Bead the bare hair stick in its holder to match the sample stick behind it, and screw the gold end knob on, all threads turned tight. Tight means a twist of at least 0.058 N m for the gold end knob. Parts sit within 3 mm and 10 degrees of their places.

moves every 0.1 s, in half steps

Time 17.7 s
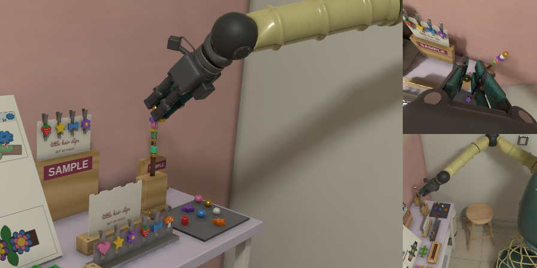C513 R484549506442569543560500580017e631479503

R487502517
R487502517
R489502513
R492502507
hold
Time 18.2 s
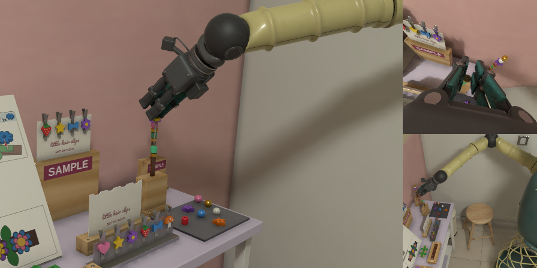C513 R481550510442569543560500580017e629481503

R498500501
R500504500
R500510500
R500516500
R500524500
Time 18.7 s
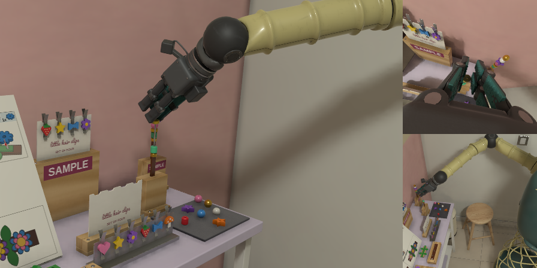C513 R480552510442569543560500580017e629482503

R500536500
R500546500
R500544500
R500536500
R502526499
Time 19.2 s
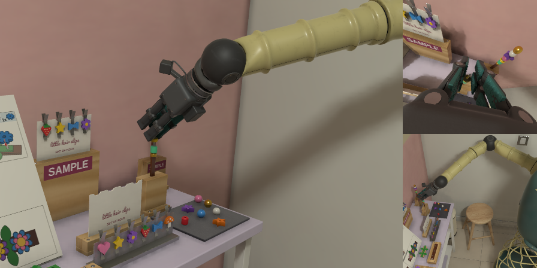C513 R480563510442569543560500580017e628488503

R502516499
R500506500
hold
R500504500
hold
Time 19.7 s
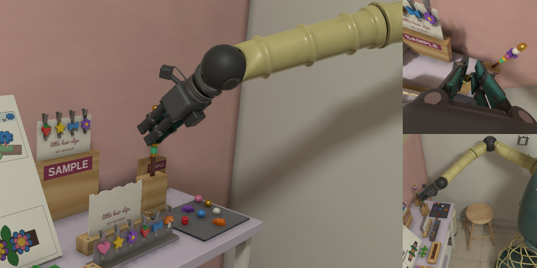C513 R481564510442569543560501580017e627489503

hold
R500502500
R500500500500500500510
hold
hold
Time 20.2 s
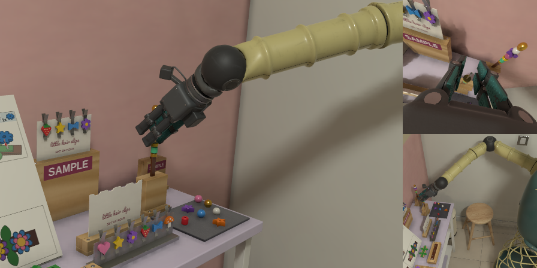C513 R481564510442569543560501580027e628489504

R500498500
R502498499
R511496491
R525496483
R552496470
R572504465
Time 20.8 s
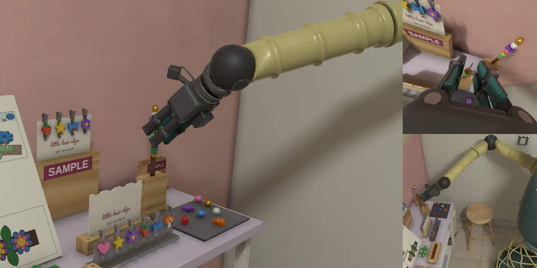C513 R486564506442569543560501580027e632487505

R576528495500504500500
R568556532499510498500
R553574559499512498500
R544576567500510500500
R535572560500510500500
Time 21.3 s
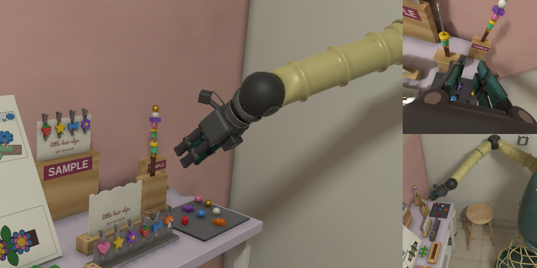C513 R503578515445569547565501576027e644494511

R527564547502508499500
R516562532502506499500
R511556519
R505542509
R502526503
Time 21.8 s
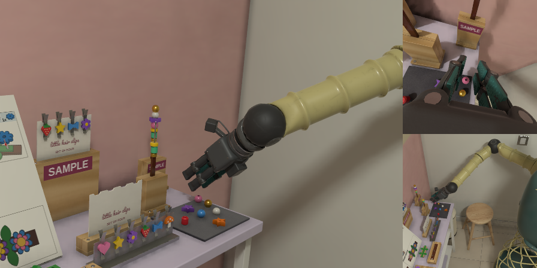C513 R508593523448569550569500573027e646504512

hold
hold
R500500500
hold
hold
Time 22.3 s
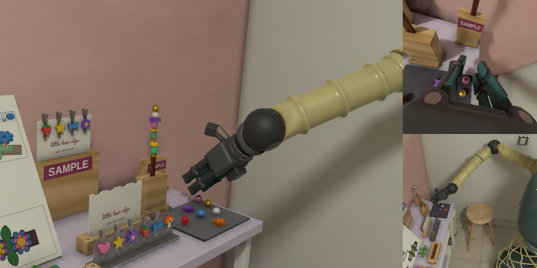C513 R508595523448569550569500573027e646505512

R500506500
R502512499
R502518499
R500518500
R500514500
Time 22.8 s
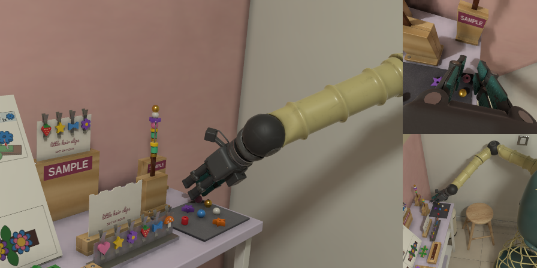C513 R508598523448569550569500573027e646507512

R500508500
R499504498
R499502498
hold
R500500500500500500487
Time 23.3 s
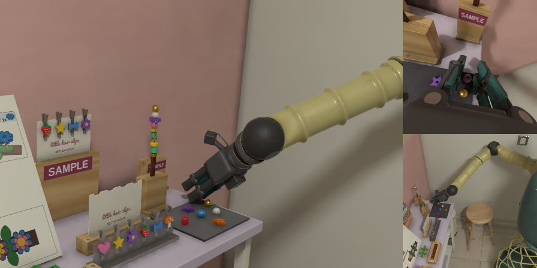C513 R508600523448569550569500573027e645508512

hold
hold
hold
R500496500
R500486500500500500494
R499472498
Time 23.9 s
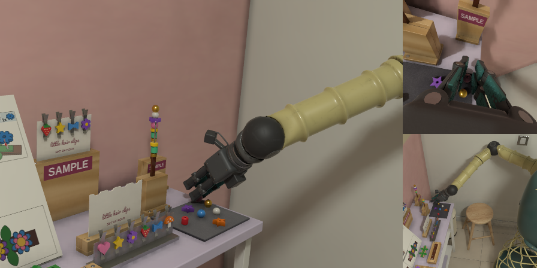C513 R508599523448569550569500573017e645507512

R497446495500498500500
R492420493500496500500
R488402491500494500500e511438498
R484394488500492500500e510438497
R483394487499492498500
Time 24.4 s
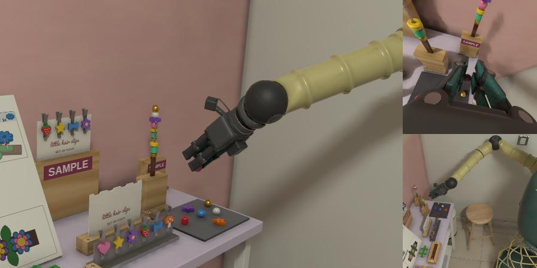C513 R505577521445569548566500575017e648494511

R479396484499492498500
R470400476500490500500
R460408470500490500500
R446428462
R436448454
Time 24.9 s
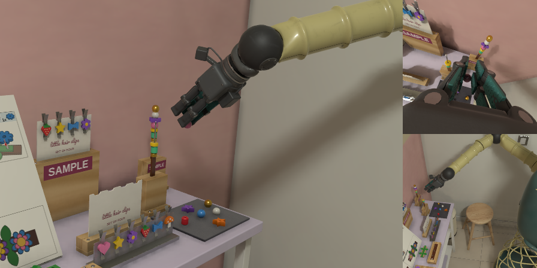C513 R496552514442569543560500580017e643478507

R440472456
R449488465
R465496476
R479500484
R490500492
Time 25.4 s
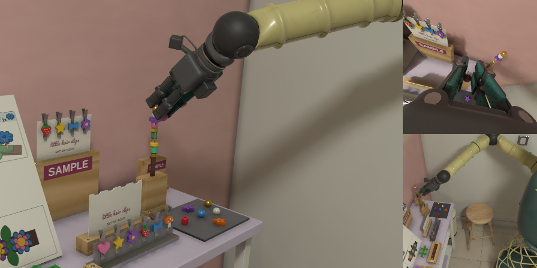C513 R484549506442569543560500580017e632477503

hold
hold
hold
R496500505
R491500512
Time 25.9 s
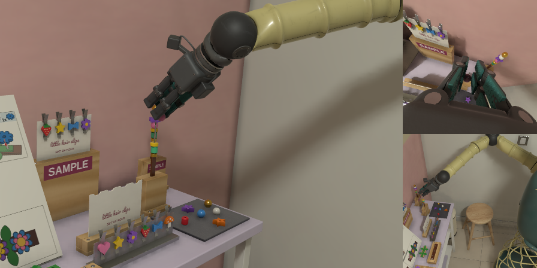C513 R483549506442569543560500580017e631477502

R488502516
R487502514
R488502512
R493500508
R498502504
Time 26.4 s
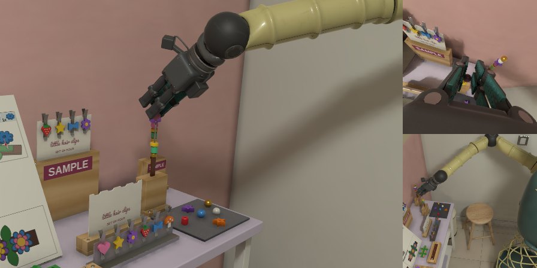C513 R481549510442569543560500580017e629478502

hold
R500504500
R500508500
R500514500
R500520500
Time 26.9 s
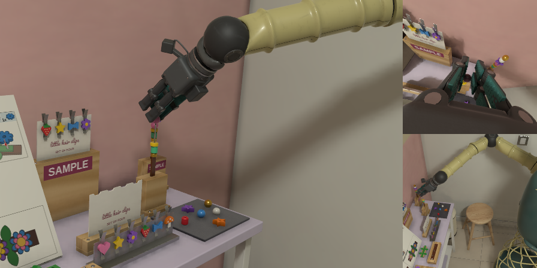C513 R481552510442569543560500580017e629479502

R500530500
R500540500
R500540500
R502532499
R502522499
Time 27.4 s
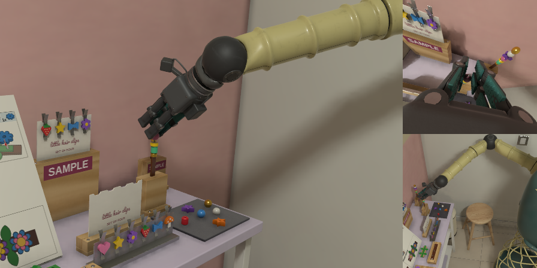C513 R481560510442569543560500580017e628484503

R499512498
hold
R500500500
hold
R500500500
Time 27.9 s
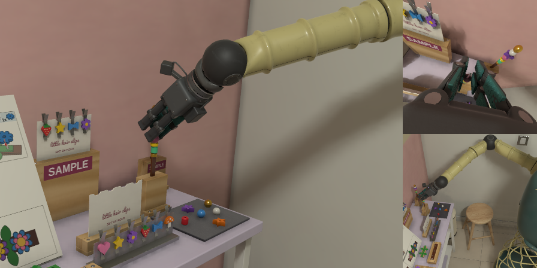C513 R481562510442569543560500580017e627485503

hold
R499500498500500500511
hold
R500500500
hold
hold
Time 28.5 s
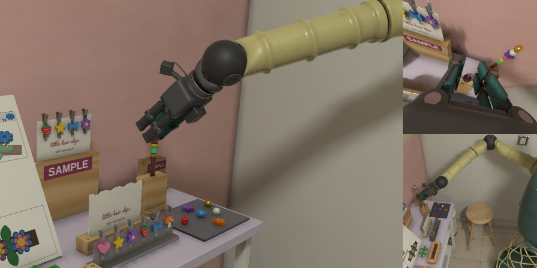C513 R481562510442569543560500580028e627485503

R506498494
R515498489500500500508
R530500480500498500500
R548508472
R558530480500492500500e551518524
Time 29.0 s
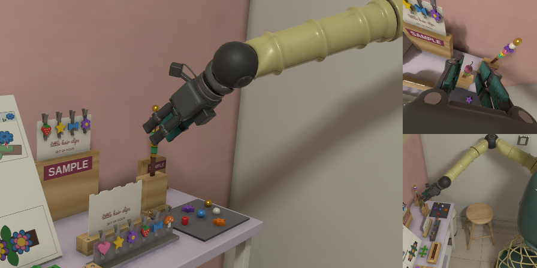C513 R487563506442569543559500581036e632484505

R556562497500484500500e556538528
R550584510499480498500
R544586511499480498500
R537576511499484498500
R527568507499488498500
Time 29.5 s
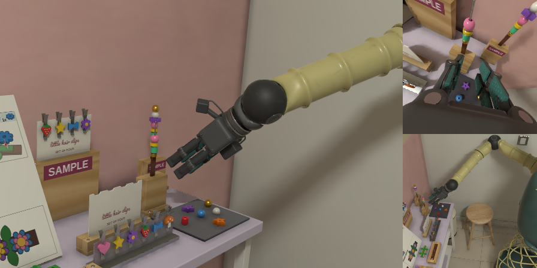C513 R500582507436570533546500589036e645495511

R517560506498492501500
R511554503
R505540501
R504528500
R500514500
